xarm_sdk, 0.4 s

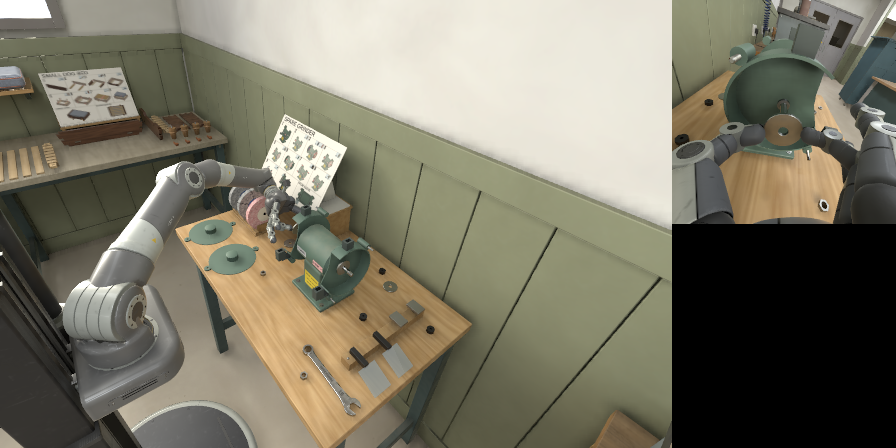R 634 167 171, -3 -97 -22, -98 -2 22, 43, tips 0 -35 158, 30 95 176, 0 31 160, -30 94 176. Base. Camera 125 -645 882, 52 62 -58, 79 -61 5
arm.set_servo_cartesian([633.8, 166.6, 171.3, 135.6, -71.7, -45.9])
arm.set_gripper_position(240)
arm.move_thumb(0.0, -35.3, 157.9)
arm.move_index(30.3, 95.2, 175.7)
arm.move_middle(0.0, 30.9, 159.9)
arm.move_ring(-30.3, 94.2, 176.4)
base.move(0.0, 0.0, 0.0)

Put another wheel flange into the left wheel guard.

arm.set_servo_cartesian([635.0, 158.7, 170.1, 135.6, -71.6, -45.8])
arm.set_gripper_position(157)
arm.move_thumb(0.0, -29.4, 155.8)
arm.move_index(30.3, 94.9, 175.9)
arm.move_middle(0.0, 22.0, 156.8)
arm.move_ring(-30.3, 94.3, 176.4)
